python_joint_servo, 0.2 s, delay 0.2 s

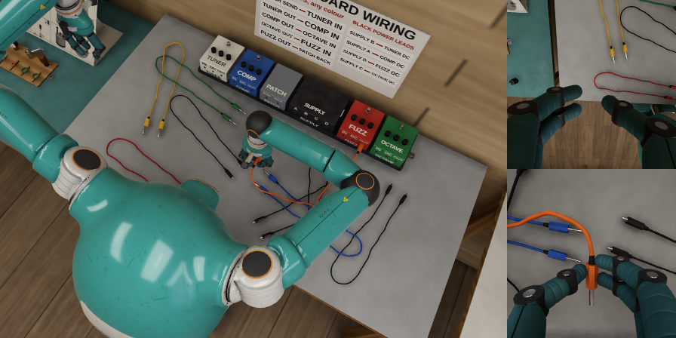R joints 90 43 -73 113 85 -89 -5, 384 -52 909, 0 0 -100, -6 100 0, 8, tips 0 -13 145, 12 12 146, -12 12 146. L joints 68 107 -23 105 -63 116 -60, 325 431 1184, 0 1 -100, 0 -100 -1, 22, tips 0 20 146, 12 -18 146, -12 -18 146. Torso joints 467. Base. Camera -114 -272 2087, 37 17 -91, 49 -87 4
right.servo_j([1.568, 0.754, -1.269, 1.976, 1.481, -1.546, -0.090])
right.gripper.move(0.008)
right.move_thumb(0.000, -0.013, 0.145)
right.move_index(0.012, 0.012, 0.146)
right.move_middle(-0.012, 0.012, 0.146)
left.servo_j([1.195, 1.866, -0.400, 1.835, -1.107, 2.018, -1.048])
left.gripper.move(0.022)
left.move_thumb(0.000, 0.020, 0.146)
left.move_index(0.012, -0.018, 0.146)
left.move_middle(-0.012, -0.018, 0.146)
torso.move(0.467)
base.move(0.000, 0.000, 0.000)

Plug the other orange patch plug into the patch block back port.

right.servo_j([1.565, 0.761, -1.268, 1.984, 1.481, -1.544, -0.090])
right.gripper.move(0.000)
right.move_thumb(0.000, 0.001, 0.140)
right.move_index(0.012, 0.002, 0.142)
right.move_middle(-0.012, 0.002, 0.142)
left.servo_j([1.201, 1.862, -0.397, 1.842, -1.105, 2.023, -1.035])
left.move_index(0.012, -0.019, 0.146)
left.move_middle(-0.012, -0.019, 0.146)
base.move(0.022, 0.039, 0.001)
